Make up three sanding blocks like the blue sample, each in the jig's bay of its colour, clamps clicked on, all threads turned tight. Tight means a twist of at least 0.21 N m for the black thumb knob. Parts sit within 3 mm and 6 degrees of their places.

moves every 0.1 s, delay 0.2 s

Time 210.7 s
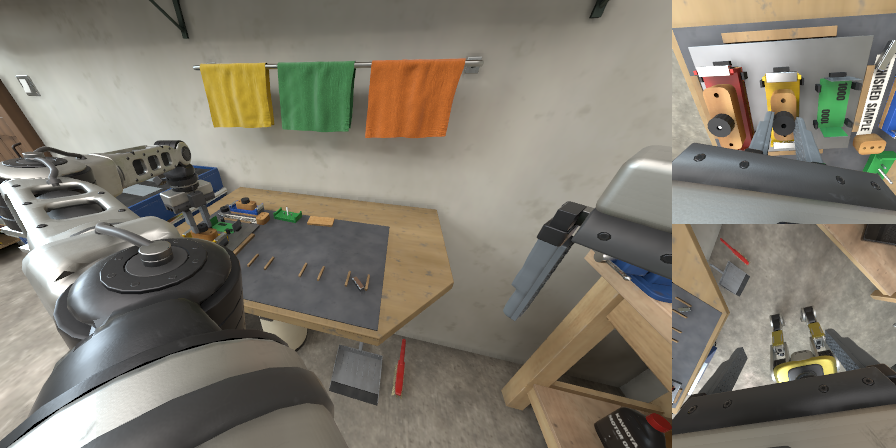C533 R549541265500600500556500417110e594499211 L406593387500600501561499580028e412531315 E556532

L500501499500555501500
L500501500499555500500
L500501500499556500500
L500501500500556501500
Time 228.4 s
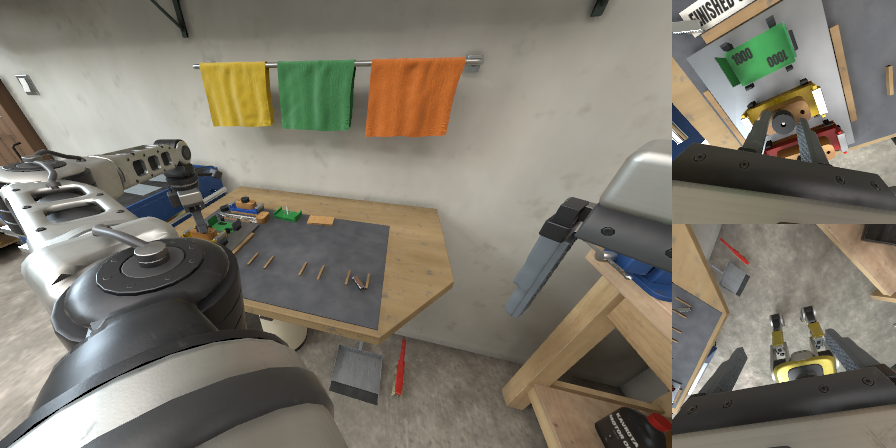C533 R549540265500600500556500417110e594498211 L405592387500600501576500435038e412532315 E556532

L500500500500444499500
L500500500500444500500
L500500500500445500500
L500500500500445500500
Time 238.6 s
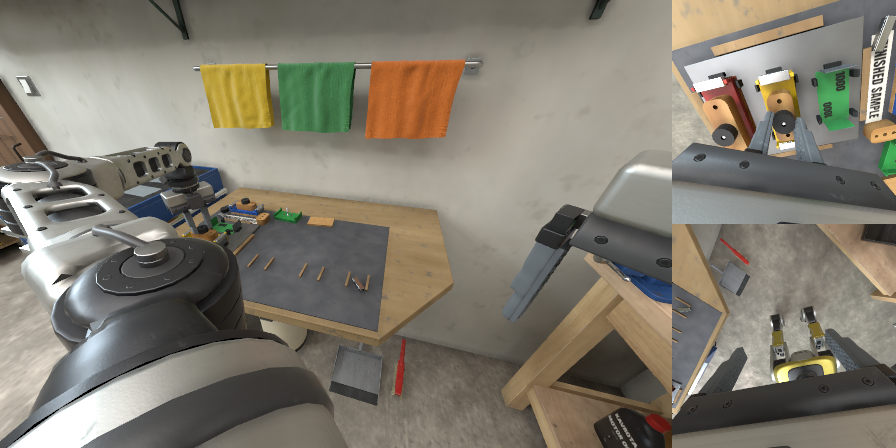C533 R549542265500600500556500417110e594499211 L406594387500600501574499567029e412533315 E556532

L500500499500518500500
L500500500500518500500
L500500500500518501500
L500500500500526501500
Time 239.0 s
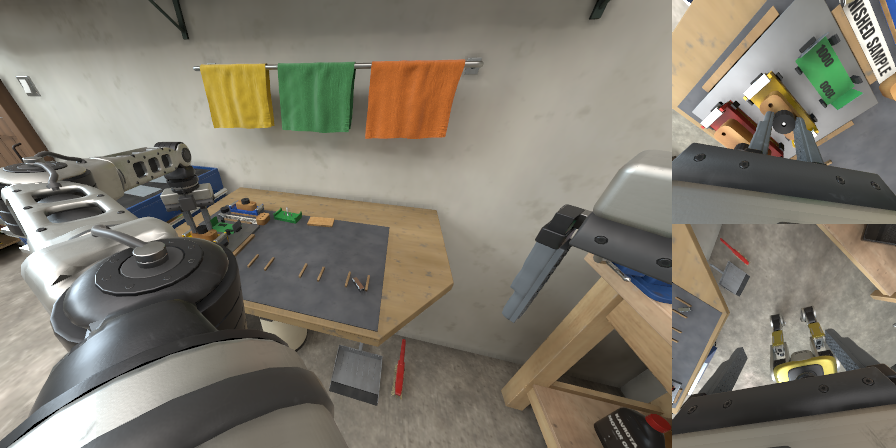C533 R549542265500600500556500417110e594499211 L406594387501600501595499530029e412533314 E556532

L500500500500540500500
L500500500500550500500
L500500500500554501500e500504501
L500500500500547501500
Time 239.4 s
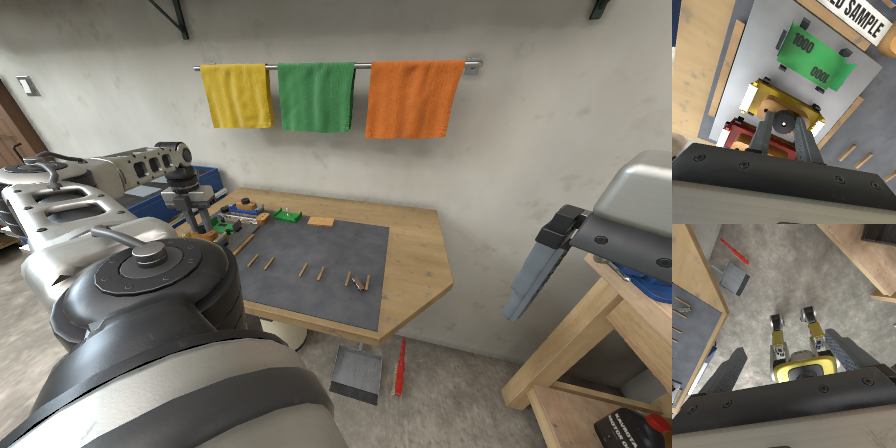C533 R549542265500600500556500417110e594499211 L406594387500600501600500492029e412533315 E556532

L500500500500532500500
L500500500500522500500
L500500500500518500500
L500500500500518500500
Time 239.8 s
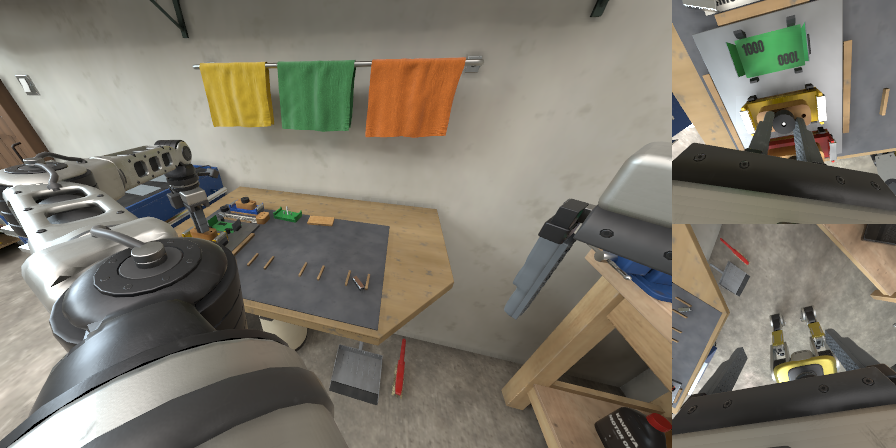C533 R549541265500600500556500417110e594498210 L406593387500600500574500432029e412533315 E556532

L500500500500518500500
L500500500500526500500
L500500500500541500500
L500500500500543500500
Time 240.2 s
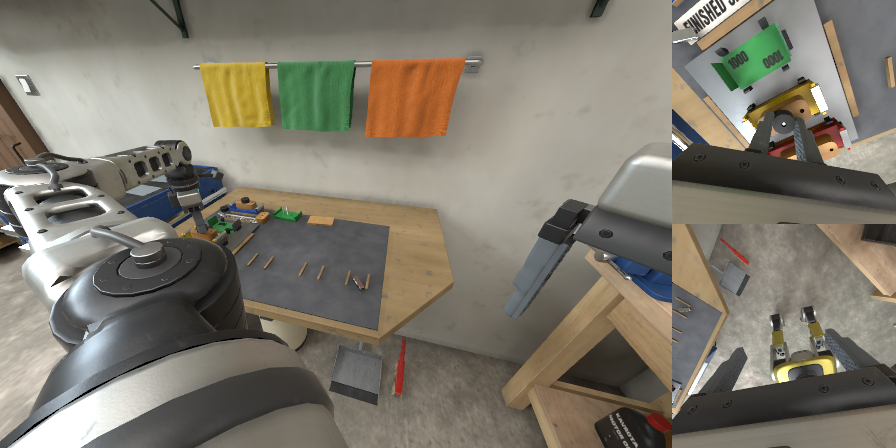C533 R549541265500600500556500417110e594498211 L406593387500600500552500415029e412533315 E556532

L500500500500532500500
L500500500500491500500
L500500500500479500500
hold
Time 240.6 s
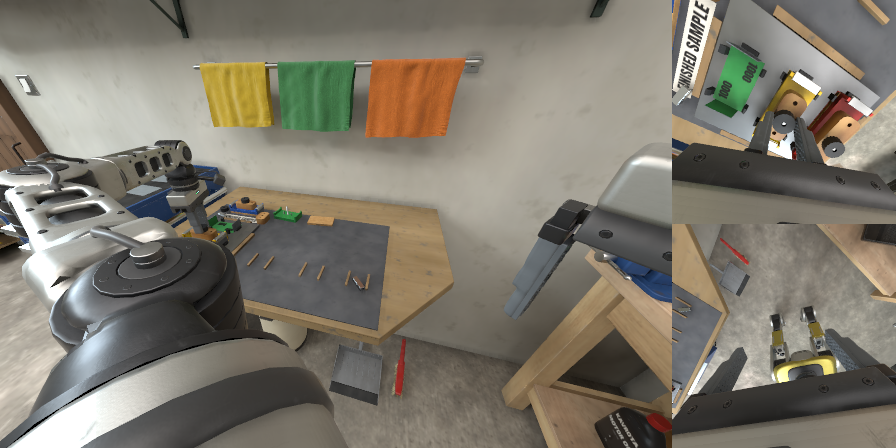C533 R549541265500600500556500417110e594498211 L406593387500600500503500400029e413533315 E556532

hold
hold
L500500500500517500500
L500500500500534500500
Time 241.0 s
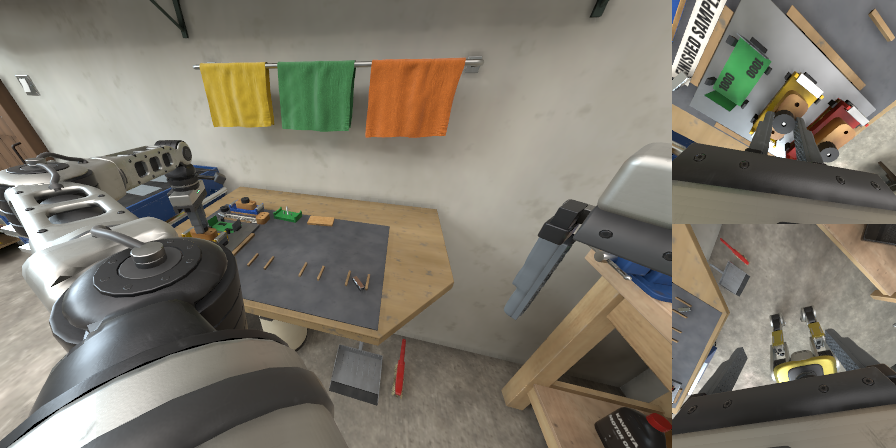C533 R549541265500600500556500417110e594498211 L406593387500600500519500402029e413533315 E556532

L500500500500540500500
L500500500500538500500
L500500500500525500500
hold
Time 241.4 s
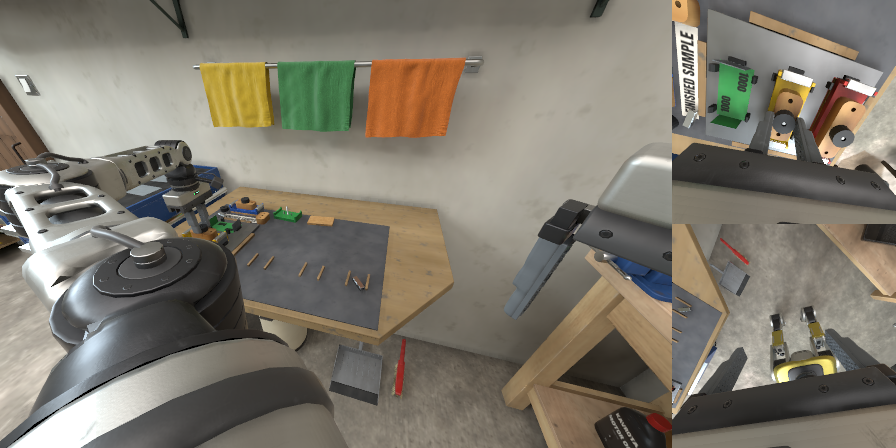C533 R549541265500600500556500417110e594498211 L405593387500600500474500403029e413533315 E556532

L500500500500503500500
hold
hold
L500500500500500500511
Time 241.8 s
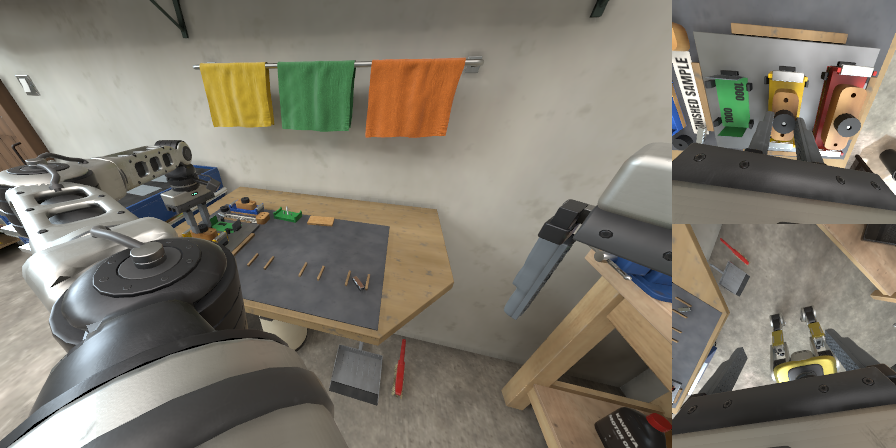C533 R549541265500600500556500417110e594498211 L406593387500600500459500409029e413534315 E556532

hold
hold
hold
L500498500
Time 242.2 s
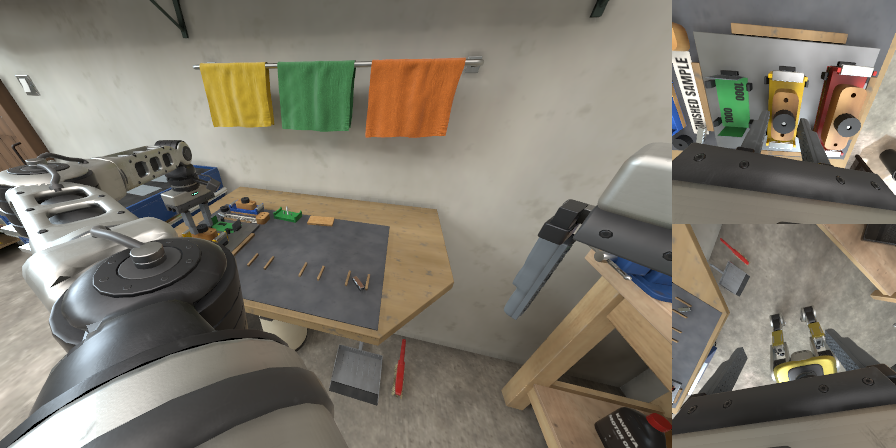C533 R549541265500600500556500417110e594498211 L406593387500600500459500409040e413534315 E556532

L500491500
L500483500
L500479499
L500480499
L500488500
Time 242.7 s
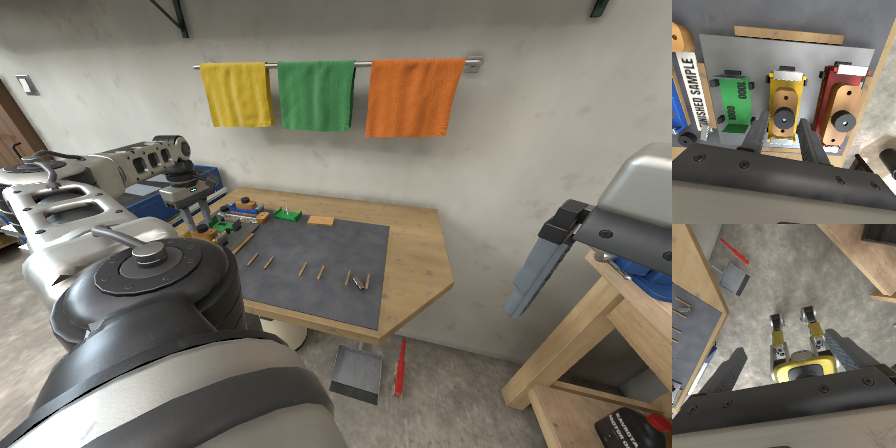C533 R549541265500600500556500417110e594498211 L406589387500600500459500409040e413533315 E556532

hold
hold
hold
B499500501
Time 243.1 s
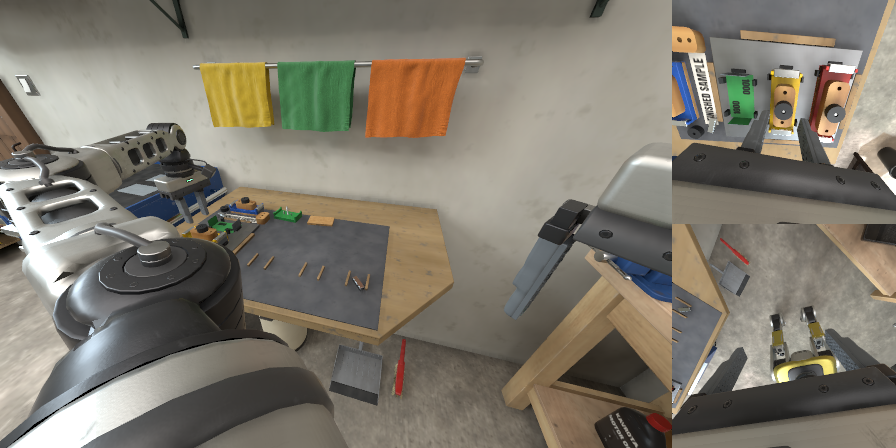C533 R549541265500600500556500417110e594498211 L406583387500600500459500409040e413531315 E556532

B495500511
B486500528
L497500499 B478499545
R497499499 L496500498 B473499554
B473499554
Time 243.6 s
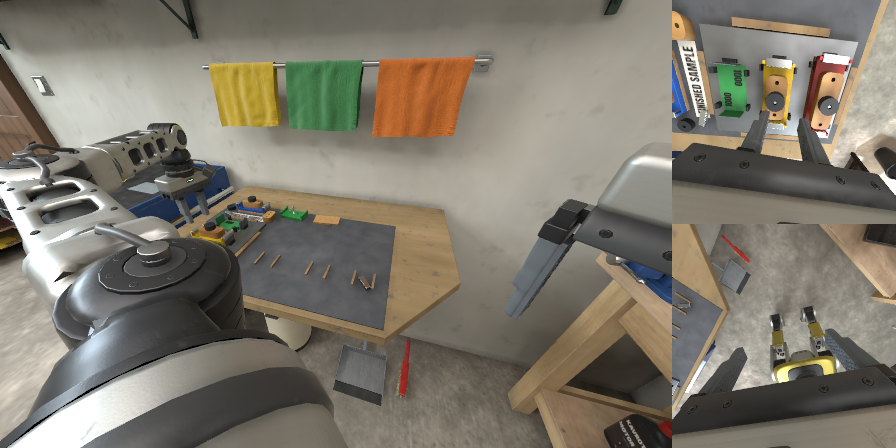C533 R549541265500600500556500417110e593498212 L405583386500600500459499409040e409531312 E556532

L501500500 B477499545
B486499528
L502500501 B498500511
L504500502 B512500507
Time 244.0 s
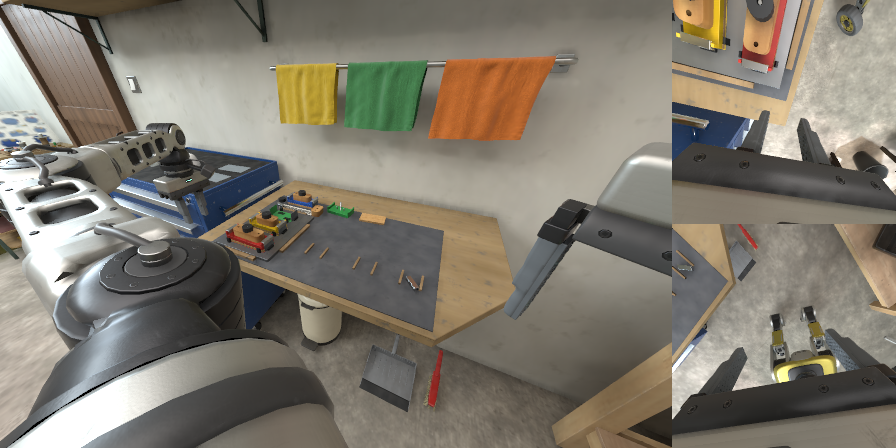C533 R549541265500600500556500417110e594498211 L405583386500600500459500409040e412531314 E556532

B526500514
B539501523
L500500500 B550501530
B557502535
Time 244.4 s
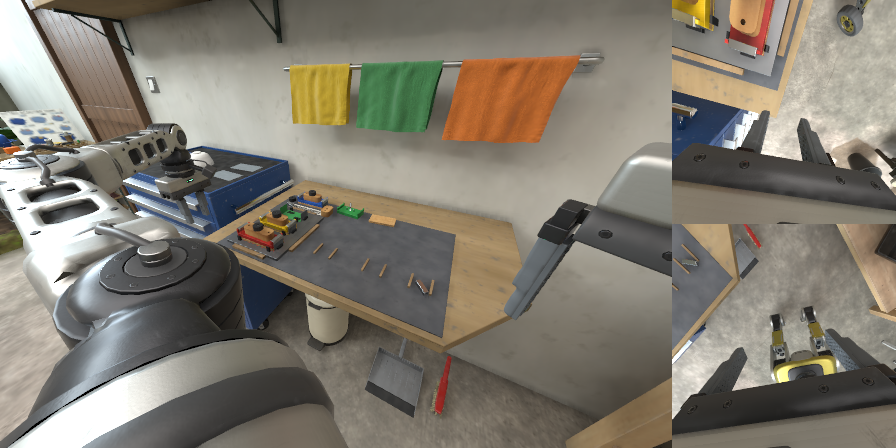C533 R549541266500600500556500417110e594498211 L406583387500600500459500409040e413531315 E556532

L500500500 B559502537
B557502536
B552501532
B543501527
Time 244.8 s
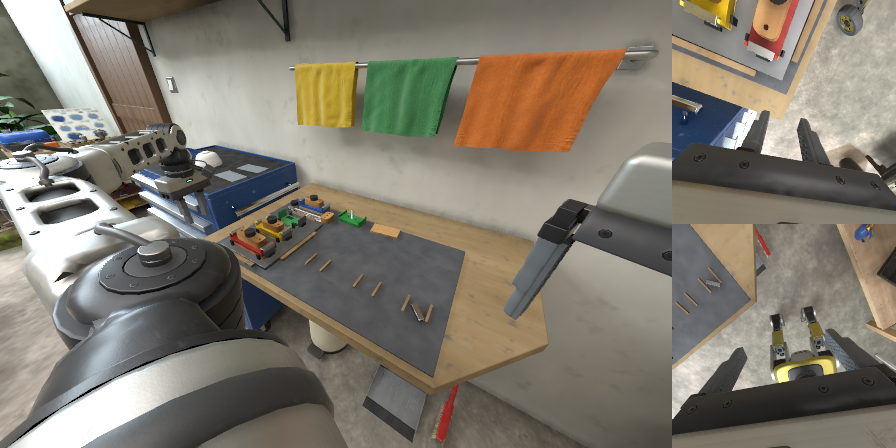C533 R549541266500600500556500417110e594498211 L405583386500600500459500409040e412531315 E556532

B531501519
B516501510
L499500500
hold
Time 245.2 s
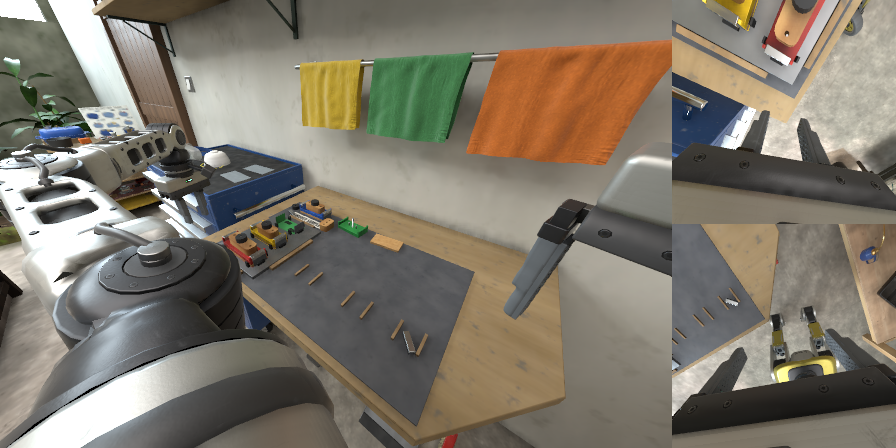C533 R549541265500600500556500417110e594498210 L405583386500600500459500409040e412531314 E556532

hold
L501500500
hold
hold
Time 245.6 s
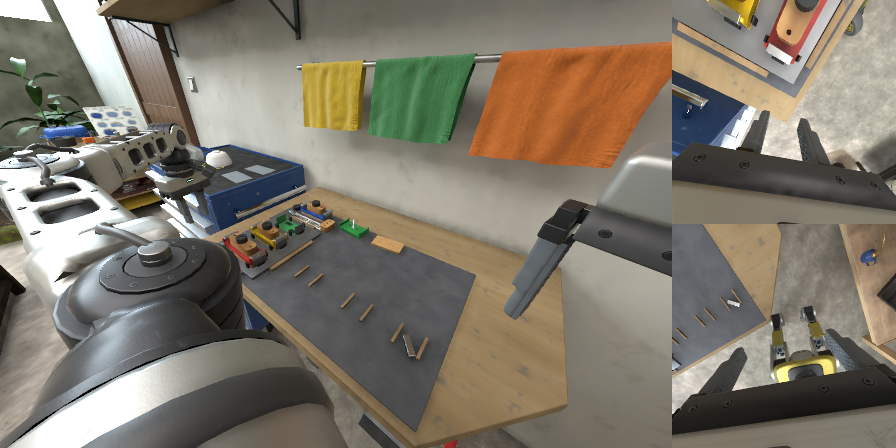C533 R549541265500600500556500417110e594498211 L406583387500600500459500409040e413531315 E556532

hold
R501500499 L511496500500500500522
R502500497 L523493500500501500500
R504500495 L538494499
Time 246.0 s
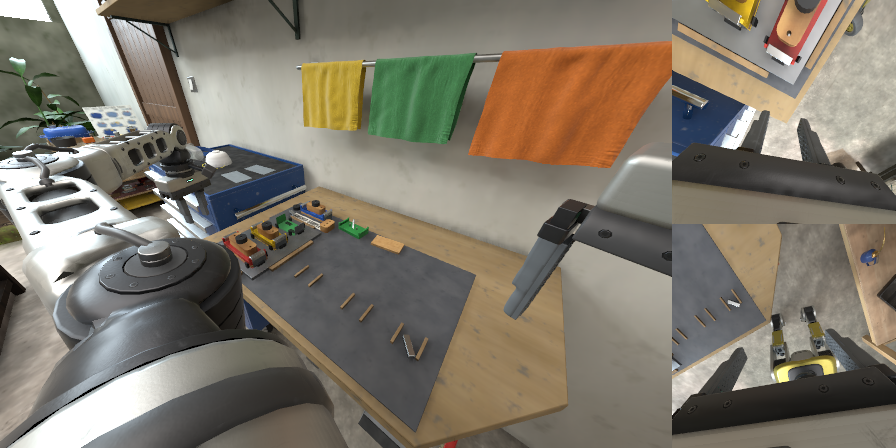C533 R549541265500600500556500417110e594498211 L406583386500600500460500409045e413531315 E556532

R505500493 L549497499500502500500
R506500491 L554499500
R507500489 L555501500500502500500
R509500488 L555502499
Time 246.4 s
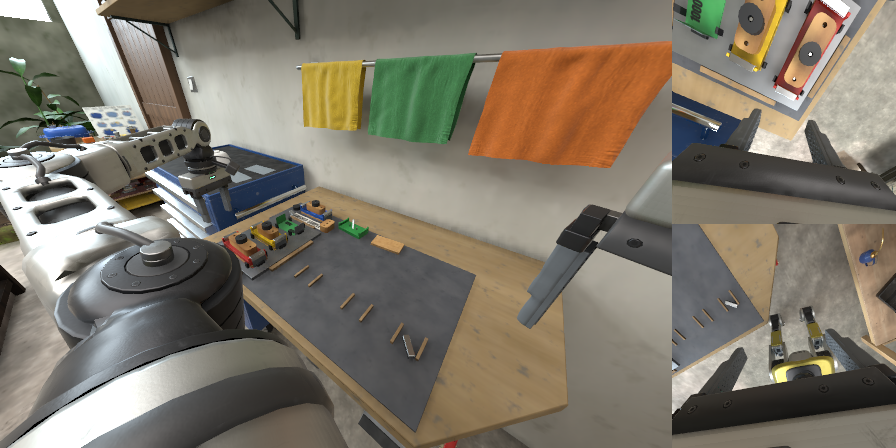C533 R551541262500600500556500417110e596499207 L427581386500600500457500410062e413530315 E556532

R510500487 L555502499500502499500
R510500486 L555503499499502499500
R510500485 L555504499499502500500
R511500484 L555504500500502500500
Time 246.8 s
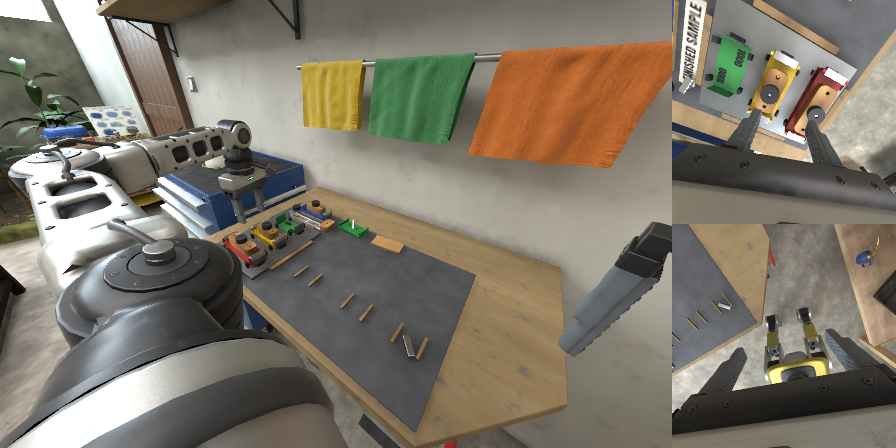C533 R555541258500600500556500417110e598500203 L448582386500600500455500411062e416531320 E556532

R512500484 L555505500
R511500484 L555505499500502500500
R511500484e505503481 L555505500
R511500485e504502481 L555506500500502499500
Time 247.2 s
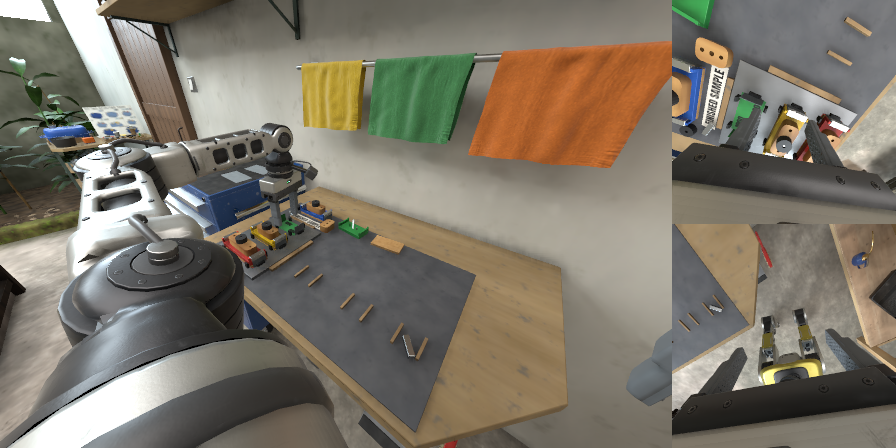C533 R559541251500600500556500417110e602502196 L472584386500600500453500412062e425532329 E556532

R510500486 L554506499500502499500
R509500487 L554506499
R508500488 L554507500500502500500
R507500489 L554508500
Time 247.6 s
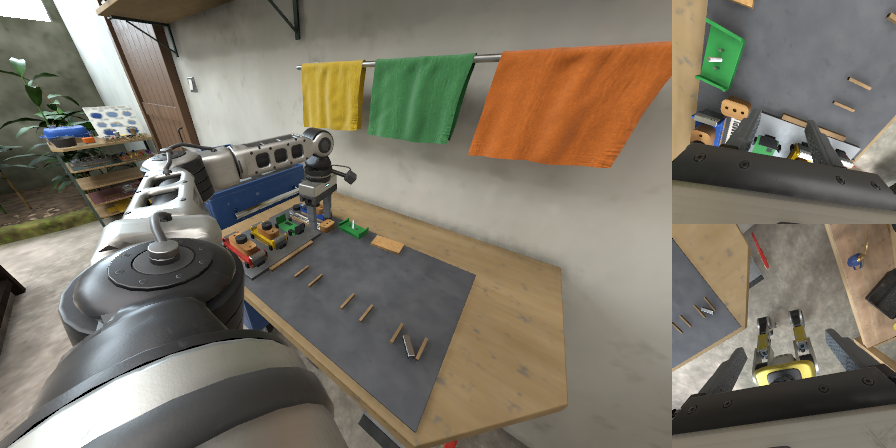C533 R564541244500600500556500417110e604504188 L496586385500600499450500413062e438536339 E556532

R506500491 L555508499501502500500e543504514
R505500494 L555509499501502500500
R503500496 L553509500
R502500498 L549512500500502499500
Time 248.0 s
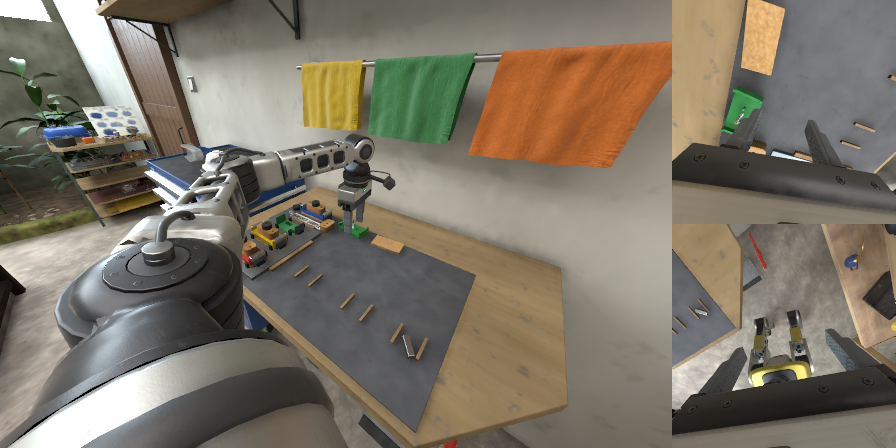C533 R567541240500600500556500417110e605506182 L520590385500600500448500415062e457540346 E556532

L544512500
L532511500
L519510500501501500500
R499500500 L508507500
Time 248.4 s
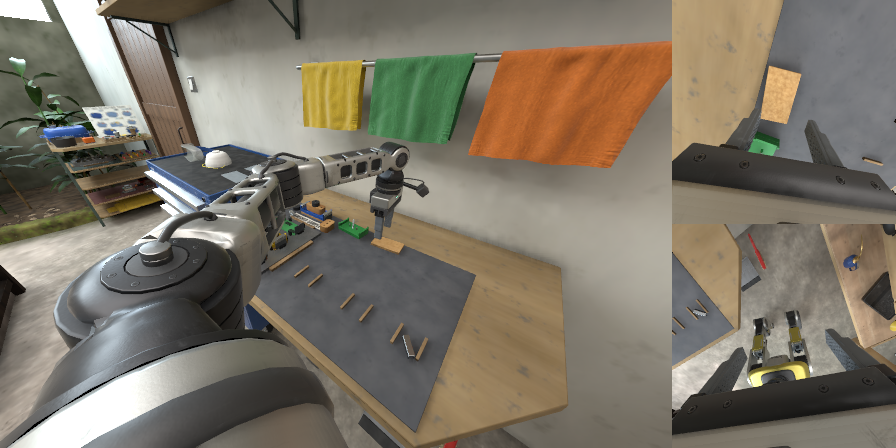C533 R567541239500600500556500417110e605506181 L542595385500600500446500416062e479543348 E556532

L502504500500500500500
L500503500
hold
hold
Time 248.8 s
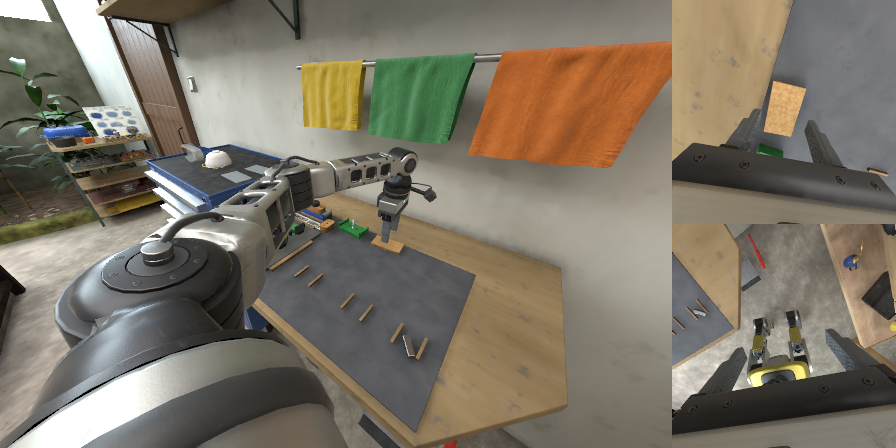C533 R567541239500600500556500417110e605506181 L544597385500600500446500416062e482543348 E556532

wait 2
L500505500
L500511501
L500515501
L500515501
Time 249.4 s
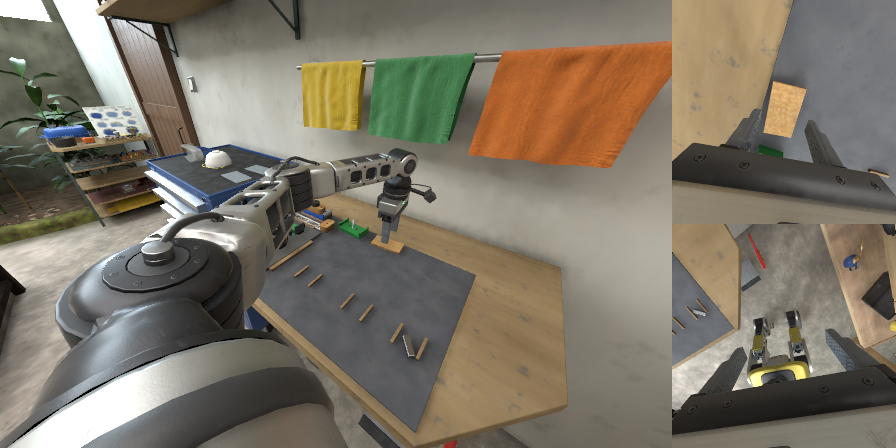C533 R567541239500600500556500417110e605506181 L544598385500600500446500416062e482544348 E556532

L499513500
L499510500
L500506501
L500504500
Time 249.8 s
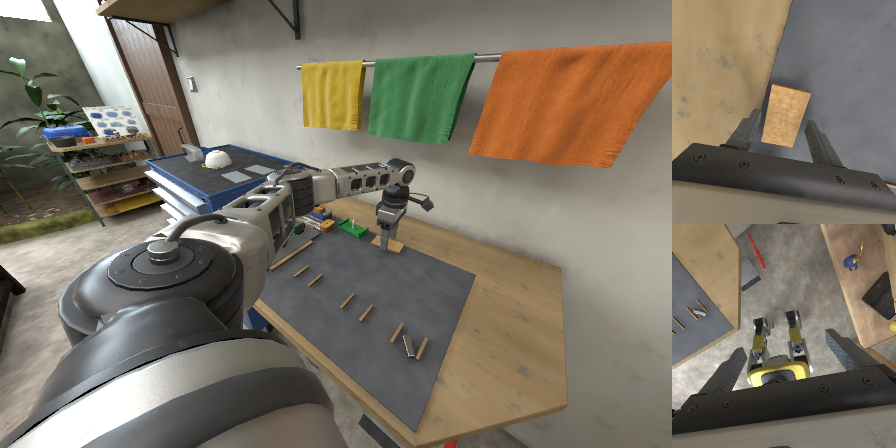C533 R567541239500600500556500417110e605506181 L544605385500600500446500416062e482547347 E556532

L500502500
hold
hold
hold
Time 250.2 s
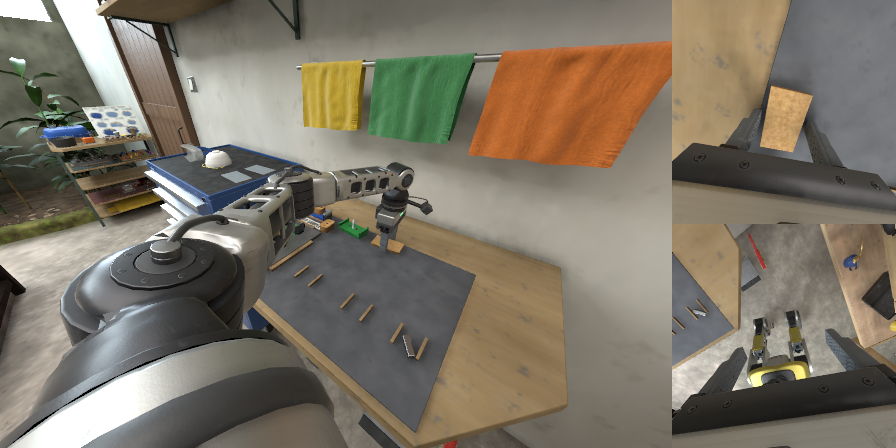C533 R567541239500600500556500417110e605506181 L544607385500600500446500416062e482547347 E556532

L500500500501500500482
hold
L500500500
hold
L500496500
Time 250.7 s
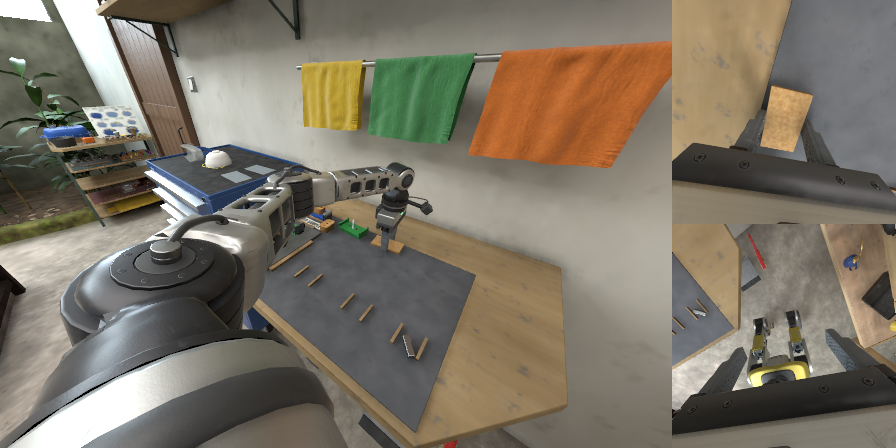C533 R567541239500600500556500417110e605506181 L544607385500600501446501416049e482547347 E556532

L500490500500500500494
L496483501
L489477503500501500500
L478474506
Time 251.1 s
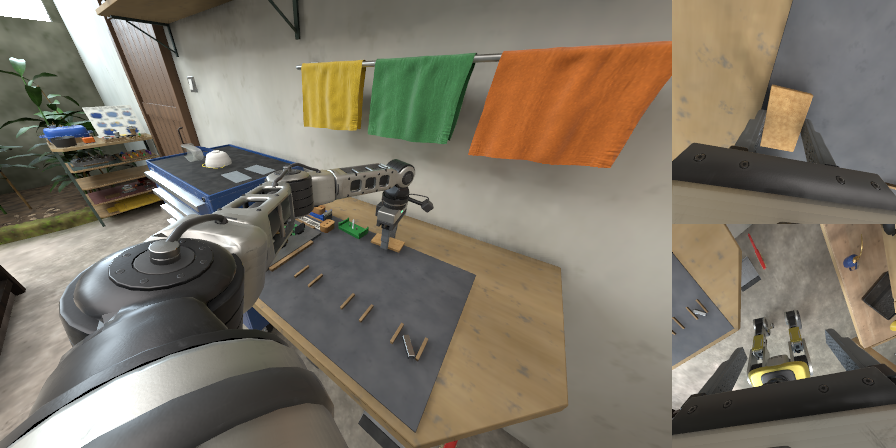C533 R567541239500600500556500417110e605506181 L543603385500600501446501416049e481546347 E556532

L465475509500501501500
L456479511500502501500
L453484513500502501500
L452488513501502502500
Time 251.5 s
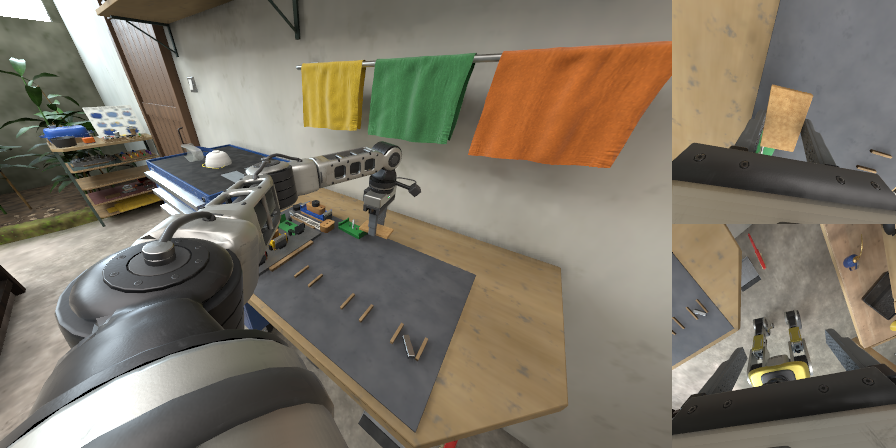C533 R567541239500600500556500417110e605506181 L529592389499600501444501417049e470542348 E556532

L451490513501502502500
L451492514501502502500
L450494514501502502500
L450496513501502502500
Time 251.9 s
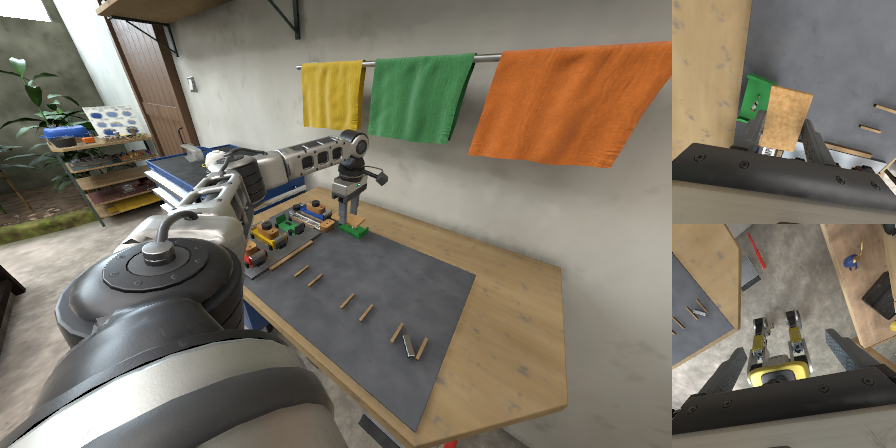C533 R567541239500600500556500417110e605506181 L508587395497600503441501419049e456539346 E556532

L450498513501502501500
L450500514501502501500
L450502514501502502500
L453504513501502502500
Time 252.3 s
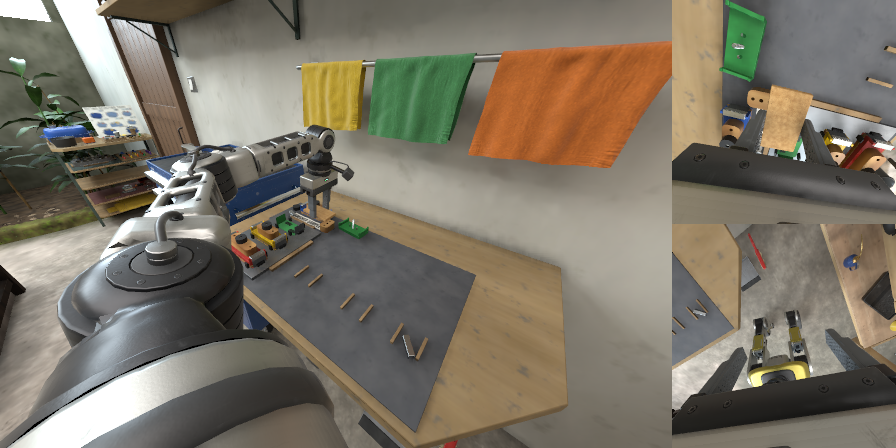C533 R567541239500600500556500417110e605506181 L489586400495600504439500421049e447538343 E556532

L458508511
L468511509501501501500
L481513506
L491511503
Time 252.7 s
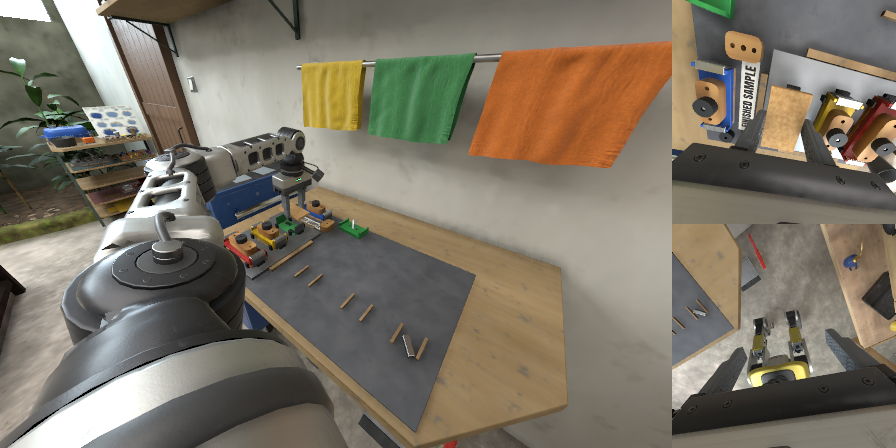C533 R567541239500600500556500417110e605506181 L469589405494600505437500422049e439536339 E556532

L497507501
L499504500
hold
hold
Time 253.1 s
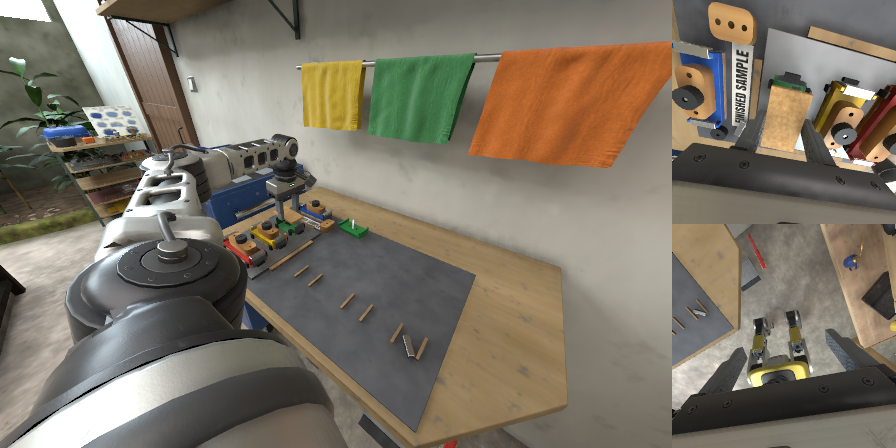C533 R567541239500600500556500417110e605506181 L466593407493600506437500422049e438536338 E556532

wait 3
L500504500
L500507500
L501508500
L501506500
